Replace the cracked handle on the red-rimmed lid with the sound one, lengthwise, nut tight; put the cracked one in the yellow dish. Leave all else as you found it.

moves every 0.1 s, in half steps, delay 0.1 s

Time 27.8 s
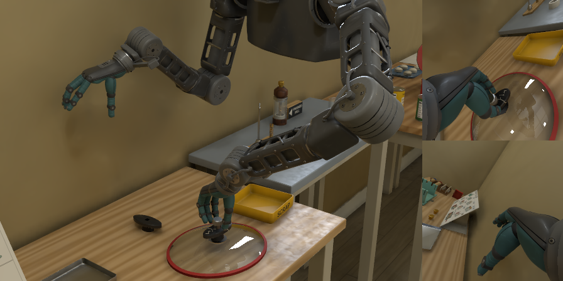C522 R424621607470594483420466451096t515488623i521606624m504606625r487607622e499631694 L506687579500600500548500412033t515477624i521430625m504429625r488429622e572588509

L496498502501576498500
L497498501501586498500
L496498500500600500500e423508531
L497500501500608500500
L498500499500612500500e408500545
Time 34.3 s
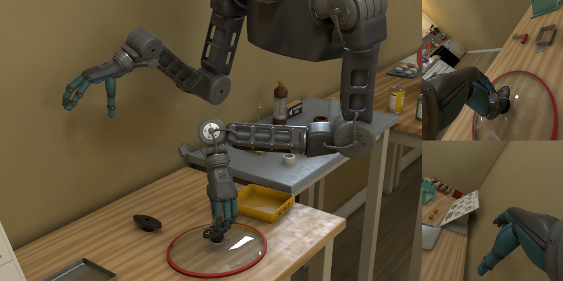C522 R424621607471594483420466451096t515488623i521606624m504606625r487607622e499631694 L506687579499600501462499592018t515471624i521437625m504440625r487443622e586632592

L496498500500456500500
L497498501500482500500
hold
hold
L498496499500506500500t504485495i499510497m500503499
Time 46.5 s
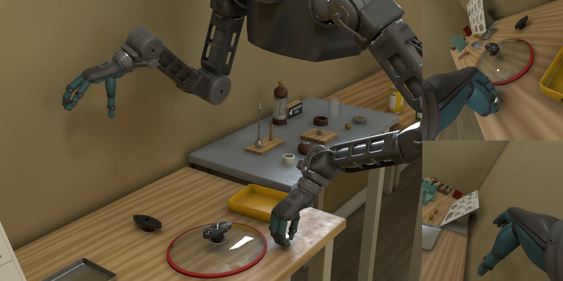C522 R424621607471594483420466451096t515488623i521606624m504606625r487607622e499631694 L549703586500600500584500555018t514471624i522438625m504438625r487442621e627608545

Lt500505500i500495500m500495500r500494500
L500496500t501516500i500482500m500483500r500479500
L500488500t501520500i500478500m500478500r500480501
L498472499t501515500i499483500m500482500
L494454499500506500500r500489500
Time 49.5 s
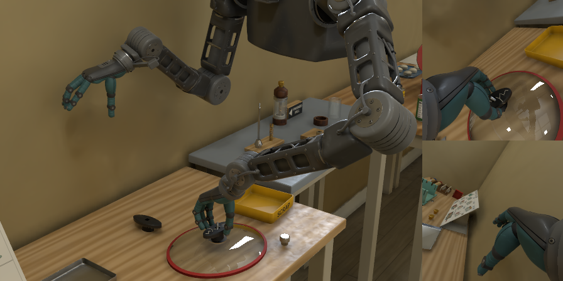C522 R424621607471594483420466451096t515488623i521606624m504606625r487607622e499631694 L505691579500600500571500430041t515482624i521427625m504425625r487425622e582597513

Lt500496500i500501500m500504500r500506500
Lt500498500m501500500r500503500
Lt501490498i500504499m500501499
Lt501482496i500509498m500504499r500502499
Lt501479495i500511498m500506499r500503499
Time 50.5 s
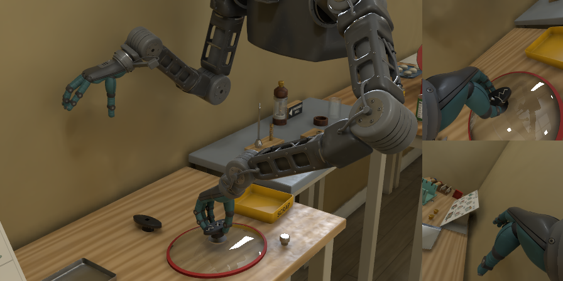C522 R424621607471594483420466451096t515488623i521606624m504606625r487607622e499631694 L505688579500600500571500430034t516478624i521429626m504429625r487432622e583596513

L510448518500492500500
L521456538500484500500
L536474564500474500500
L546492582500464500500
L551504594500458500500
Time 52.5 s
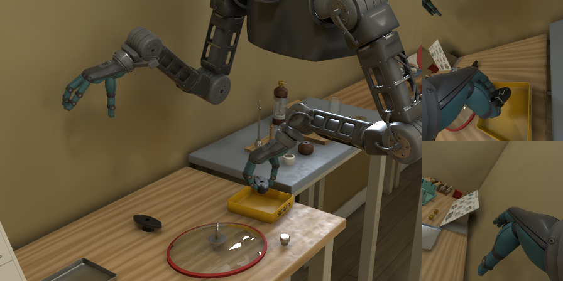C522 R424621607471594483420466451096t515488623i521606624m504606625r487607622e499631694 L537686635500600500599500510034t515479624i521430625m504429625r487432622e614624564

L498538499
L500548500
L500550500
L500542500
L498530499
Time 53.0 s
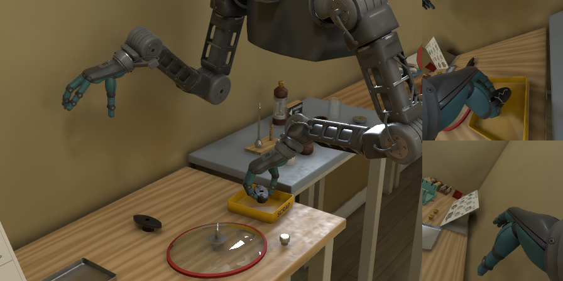C522 R424621607471594483420466451096t515488623i521606624m504606625r487607622e499631694 L537695635500600500599500510034t515479624i521430625m504429625r487432622e613624565

L500516500
L500506500
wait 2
Lt500487497i500507498m500504499r501502499
Lt500498500i500501500m500501500r500501500
L500498500t500502500i500498500m500498500r500498500
L500494500t500503500i500496500m500496500r500496500
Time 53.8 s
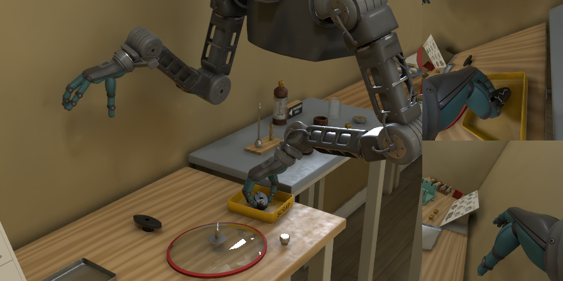C522 R424621607471594483420466451096t515488623i521606624m504606625r487607622e499631694 L536700635500600500599500510035t515479624i521429625m504429625r487432622e612625566

L501478498t500507500i500492500m500492500r500488500e500500493
L498458499t500514500i500486500m500486500r500484500e503498490
L490446497498496499500t500511500r500486500e505498496
L476446493500490500500t500506500e500500504
L447462480500482500500e484510516
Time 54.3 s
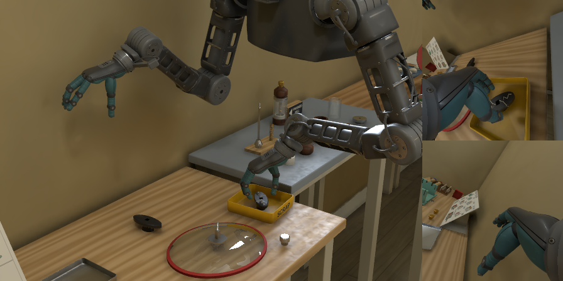C522 R424621607471594483420466451096t515488623i521606624m504606625r487607622e499631694 L536692635500600500599500511061t515492624i521416625m504416625r487416622e613625564

L418482469500474500500e467518527
L402490464500470500500e455522536
L402492464500468500500e450522537
L405494464500468500500e446522540
L403494463500468500500e441518539
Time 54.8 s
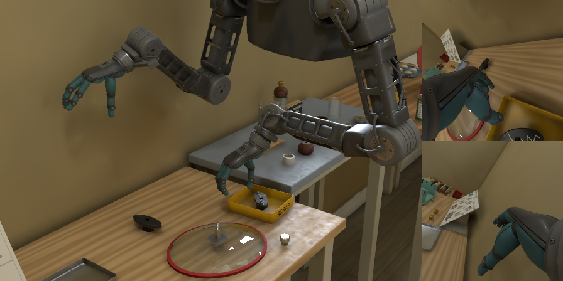C522 R424621607471594483420466451096t515488623i521606624m504606625r487607622e499631694 L516686627500600500594500534065t515493624i521414625m504414625r487413622e605629571

L403494463500468500500e436516541
L403494463499470502500e431512540
L405498464499470502500e427510540
L405502464500468500500e422504540
L404506466500468500500e416500538
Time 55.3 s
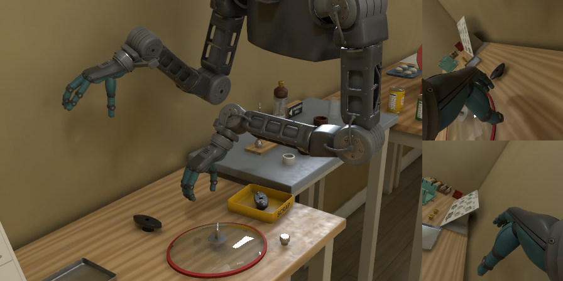C522 R424621607471594483420466451096t515488623i521606624m504606625r487607622e499631694 L491685617500600500581500559065t515493624i521414625m504414625r487413622e587633582

L404510466500470500500e406494520
L408512466500470500500e394488494
L414510465499472502500e390480478
L432506473499478502500e408478478
L453504481500484500500e435482484
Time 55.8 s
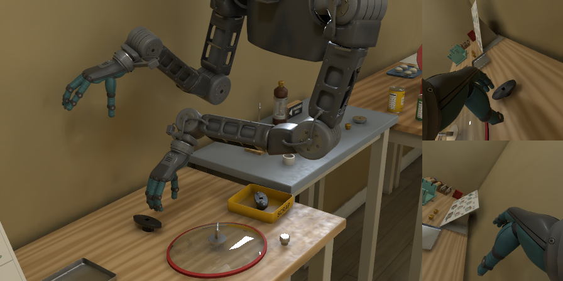C522 R423621607470594483420466451096t515488623i521606624m504606625r487607622e499631694 L466688608500600500561500579065t515493624i521414625m504414625r487413622e562630584

L477504491e466490491
hold
L500500500500500500500
L502500501
L500502500t500494500i500505500m500505500r500505500
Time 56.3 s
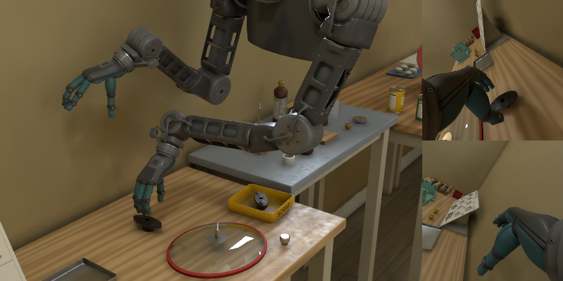C522 R424621607471594483420466451096t515488623i521606624m504606625r487607622e499631694 L460689606500600500555500583065t515493624i521414625m504414625r487413622e553628582

L497512498
L490522497i500505500m500505500e484494492
L488530497t500496500i500505500m500505500r500505500e474490485
L489538496t500496500i500505500m500505500r500505500e473488483
L495540497t500496500i500505500m500505500r500505500e475490487
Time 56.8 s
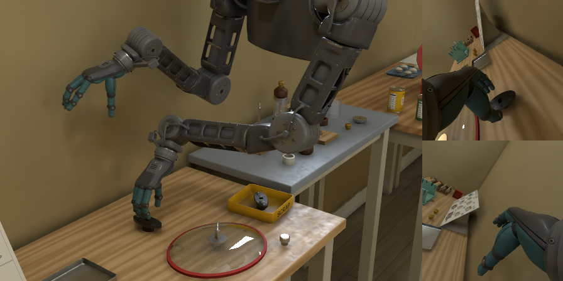C522 R424621607471594483420466451096t515488623i521606624m504606625r487607622e499631694 L459692605500600500555500583054t515488624i521419625m504419625r487418622e550627581

L498534499t500496500i500505500m500505500r500506500e478490489
L498524499t500496500i500505500m500505500r500506500e484492492
L498514499t500496500i500505500m500505500r500506500e487494494
L500506500t500496500i500505500m500505500r500506500e493496496
Lt500496500i500505500m500505500r500506500e498498499
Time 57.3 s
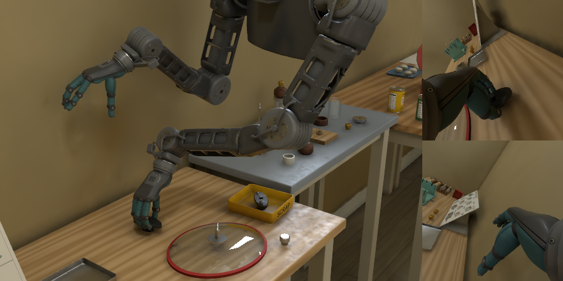C522 R424621607471594483420466451096t515488623i521606624m504606625r487607622e499631694 L457700605500600500555500583040t515482625i521427625m504427625r487427622e545624578

Lt500499500i500501500m501500500
Lt501491498i500504499m500501499
Lt501482496i500508498m500503499
Lt502477494i500511497m500506498r500503499
L500498500t501479495i500512497
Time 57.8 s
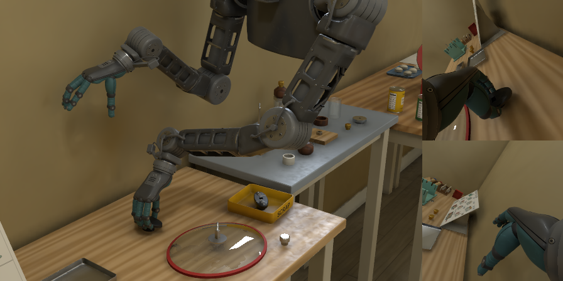C522 R424621607471594483420466451096t515488623i521606624m504606625r487607622e499631694 L457700605500600500555500583035t515479624i521429625m504429625r487433622e545624578

L500480500t501478495i500513497m500507498r501505498e496498484
L503458499500504500500r501504499e497496463
L519444488500522500500e520502428
L543442475500546500500r500503499e551506395
L569448462500568500500e579500368
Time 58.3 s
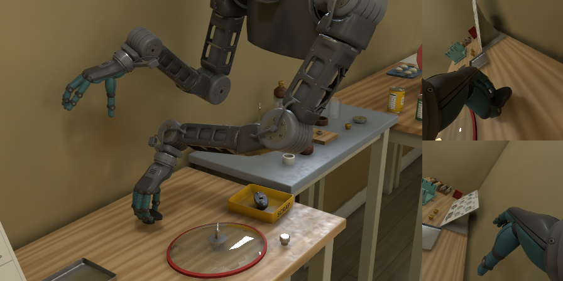C522 R423621607471594483420466451096t515488623i521606624m504606625r487607622e499631694 L459693604500600500560500580034t516479624i521430625m504430625r488434622e546624570

L581452455500584500500e592482355
L586456454500590500500e591456349
L589458453500592500500e582430353
L590464451500596500500e572410361
L591474450501598498500t499478495e563394377
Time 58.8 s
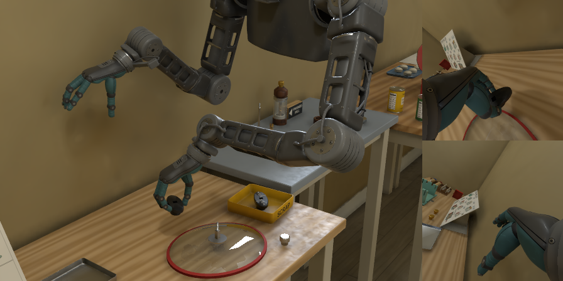C522 R424621607471594482420466451096t515488623i521606624m504606625r487607622e499631694 L479681593500600500598500519034t516479624i521430625m504430625r487434621e567616534

L590484451501596498500e547386395
L584490453501592498500e526382415
L569494460502576501500e507398439
L549496469502556501500
L526498483503530499500
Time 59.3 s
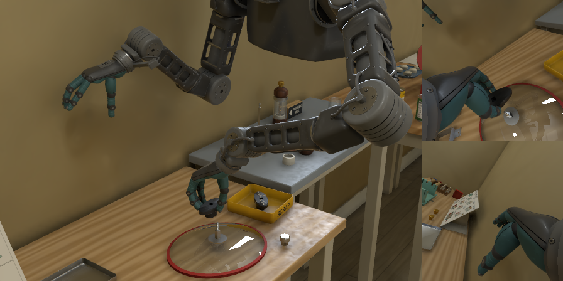C522 R424621607471594482420466451096t515488623i521606624m504606625r487607622e499631694 L502676581500600499581500441034t515479625i521430625m504430625r487434621e578588509

L507500492501512498500
hold
hold
hold
hold
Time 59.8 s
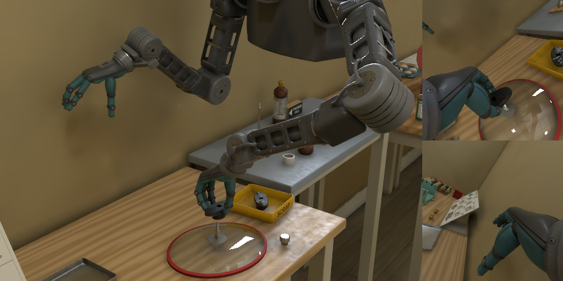C522 R424621607471594483420466451096t515488623i521606624m504606625r487607622e499631694 L505676579500600500572500430034t515479625i521430625m504430625r487434621e577582506

L496512500500498500500
L495524501
L496532502500498500500
L500534500
L499534497
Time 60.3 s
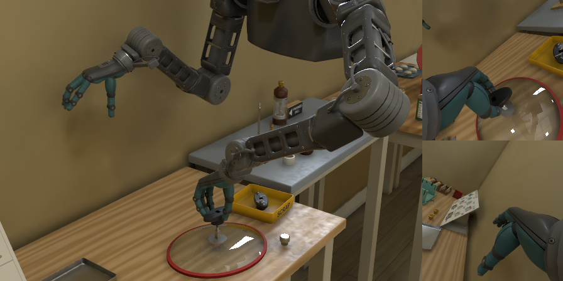C522 R424621607471594483420466451096t515488623i521606624m504606625r487607622e499631694 L504681579500600500572500431034t515479625i521430625m504430625r487434621e575585507

L500532500
L499530502
L500528500
L500526500
L500524500
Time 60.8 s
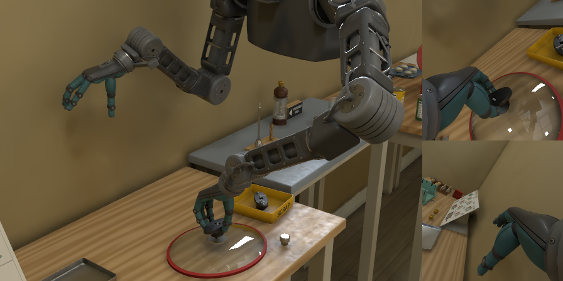C522 R424621607471594483420466451096t515488623i521606624m504606625r487607622e499631694 L504689579500600500572500431034t515479625i521430625m504430625r487434621e574589509

L500516500
L500506500
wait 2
Lt500489498i499506499m501503500r500501500
L501500498t501500500i500501500m500501500r500501500
Lt500502500i500498500m500498500r500498500
L500496500t500504500i500496500m499496500r500496500
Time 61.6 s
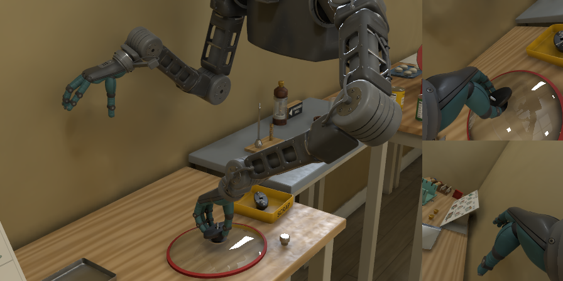C522 R423621607471594483420466451096t515488623i521606624m504606625r487607622e499631694 L504692579500600500572500431036t516481625i521429626m504430625r487433622e573591510

L500478500t499507500i500492500m500491500r500488500
L504458500500496500500i500492500r500488500
L527458505500478500500t500503500i500495500e560500497
L554470511500456500500e598522512
L569486514500442500500t500499500
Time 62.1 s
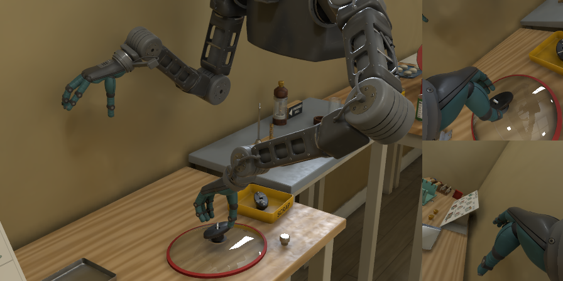C522 R423621607471594482420466451096t515488623i521606624m504606625r487607622e499631694 L508685579500600500579500439052t515487625i521420625m504421625r487420622e579590509

L568498511500438500500
L569508509500436500500
L582516512500428500500
L593524516500418500500e581530556
L598530519499414502500e568534562
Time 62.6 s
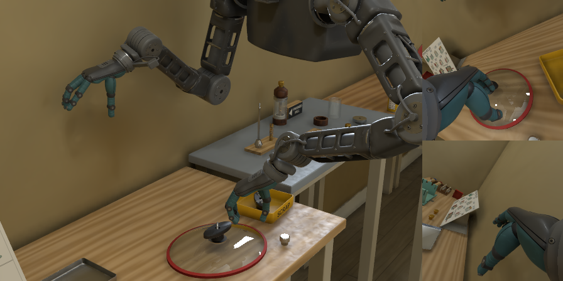C522 R423621607471594483420466451096t515488623i521606624m504606625r487607622e499631694 L528686582501600500600499495051t515486625i521420625m504420625r487420622e606598518

L594530519499414502500e557536565
L580526515500430500500
L559520510500448500500
L532514505498470499500
hold
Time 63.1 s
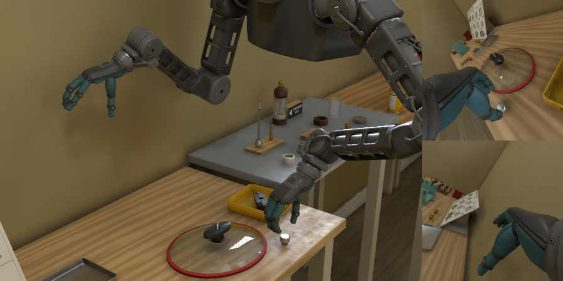C522 R424621607471594483420466451096t515488623i521606624m504606625r487607622e499631694 L548691586500600500584500555051t515486625i521420625m504420625r487420622e620605533

L502502501
hold
hold
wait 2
L501500503
hold
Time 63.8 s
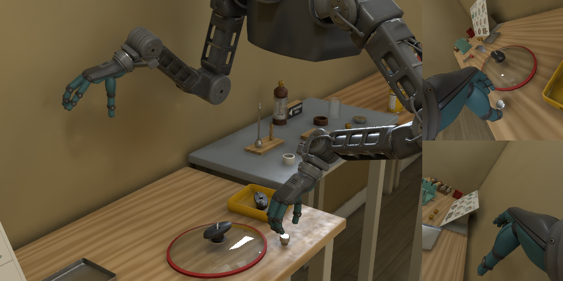C522 R424621607471594483420466451096t515488623i521606624m504606625r487607622e499631694 L549692586500600500583500556051t515486625i521420625m504420625r487420622e620606534

hold
hold
L500510500t500495500i500505500m500505500r500505500
L500518500
L500526500t500495500i500505500m500505500r500505500
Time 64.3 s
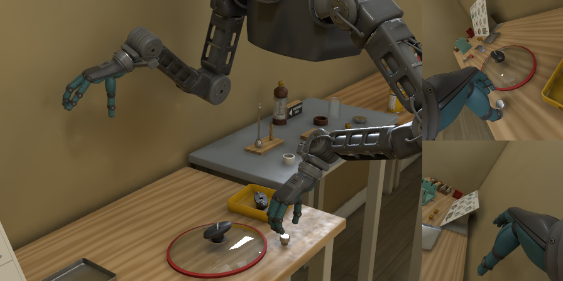C522 R424621607471594483420466451096t515488623i521606624m504606625r487607622e499631694 L549692586500600500583500556051t515486625i521421625m504420625r487420622e620606535

L501530498t500495500i500505500m500505500r500505500
L500530500502500501500t500495500i500505500m500505500r500505500
L500526500t500495500i500505500m500505500r500506500
L500520500t500495500i500506500m500505500r500506500
L500512500t500495500i500506500m500505500r500506500
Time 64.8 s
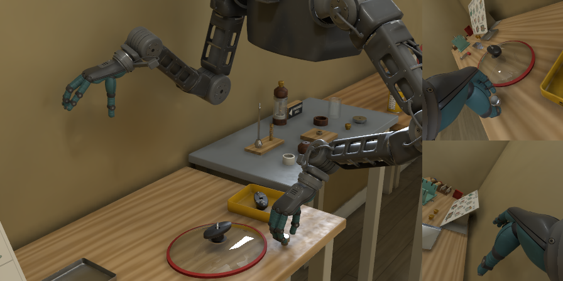C522 R424621607471594483420466451096t515488623i521606624m504606625r487607622e499631694 L549700586500600500583500556033t515478625i521430626m504430625r487429622e619608537

Lt500494500i500506500m500505500r500506500
Lt500494500i500506500m500505500r500506500
L500500500t500494500i500506500m500505500r500506500
Lt500499500i500501500m500505500r500506500
Lt501491497i500504498m500502499
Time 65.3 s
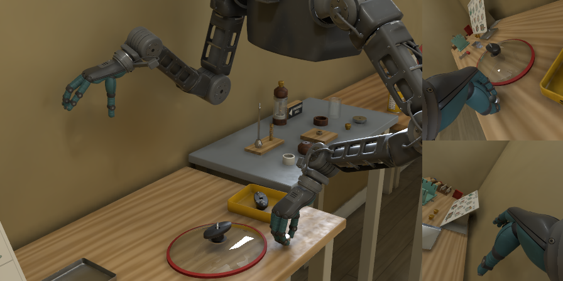C522 R424621607471594483420466451096t515488623i521606624m504606625r487607622e499631694 L549701586500600500583500556020t515472625i521437626m504437626r487438622e619609537

Lt501484495i500508497m501502498
L500498500
L498478499m501504498
L494458499500494500500i499509497m500505498
L468446495500472500500e493510508
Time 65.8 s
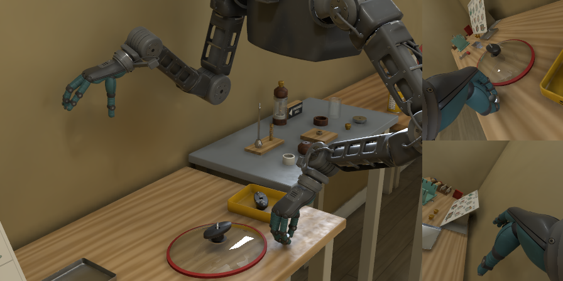C522 R423621607471594483420466451096t515488623i521606624m504606625r487607622e499631694 L549700586500600500583500556018t515470624i522437626m504436625r487442622e619608537

L440444492500448500500t502485496i499510497m500506498e478538533
L416446489500430500500t502483495i499511497e463562562
L408452486500420500500t502481494m500506498e449574584
L403458486500416500500i499512496e431578599
L400464484498414499500t502482494e413574609
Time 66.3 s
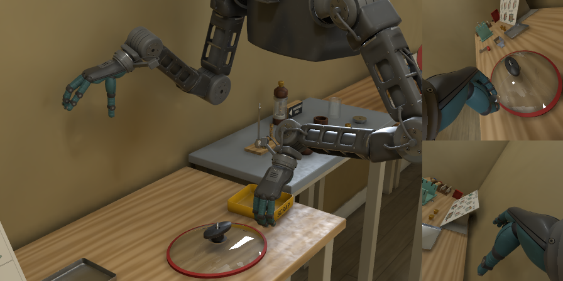C522 R424621607471594483420466451096t515488623i521606624m504606625r487607622e499631694 L533686584500600501548500588018t515469624i522437626m504436625r487442622e613618547

L398474483498412499500e395562612
L402482485500414500500e387546610
L418488488500430500500e408526610
L442492491500450500500e438512607
L473498495500474500500e469502570
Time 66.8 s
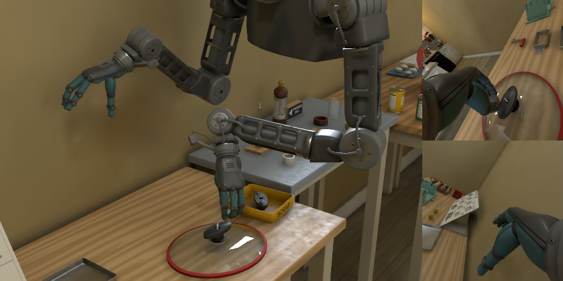C522 R423621607470594483420466451096t515488623i521606624m504606625r487607622e499631694 L508680580500600500474500597018t515469624i522437626m503436625r487442622e588632576

L492500498497490501500
hold
hold
L500504500500494500500
L500508496502484501500
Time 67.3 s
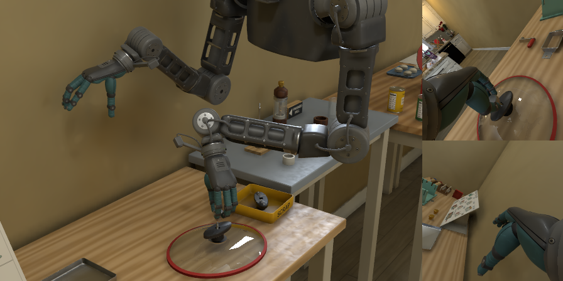C522 R424621607471594483420466451096t515488623i521606624m504606625r487607622e499631694 L505680579500600500462500593018t515469624i522437626m503436625r487442622e584633585

L500512496502476501500e489498538
L499514497500470500500e485496552
L500516500500466500500e479494550
L500516500500468500500e478492540
L503514499500476500500
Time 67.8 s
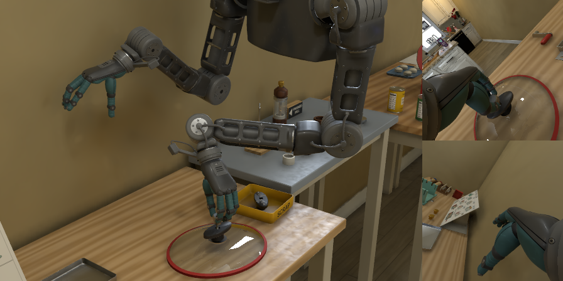C522 R423621607471594483420466451096t515488623i521606624m504606625r487607622e499631694 L505683579500600500443500582018t515469624i522437626m503436625r487442622e580632594

L503512499498486499500
L503506499498494499500
L503504499500498500500
hold
hold
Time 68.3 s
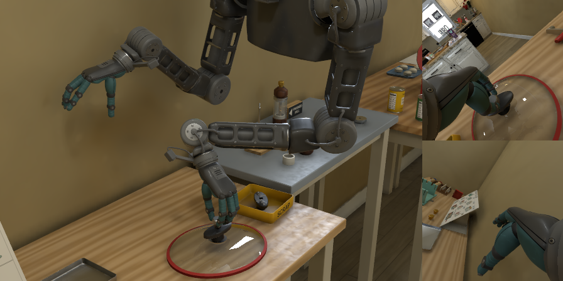C522 R423621607471594483420466451096t515488623i521606624m504606625r487607622e499631694 L505685579500600500433500574018t515470624i522438625m503437625r487442622e578631598

L501502498500516500500e511506469
L501502498500538500500t502480494m501506498
L501502498500568500500
L500502500498594499500
L500502500498608499500
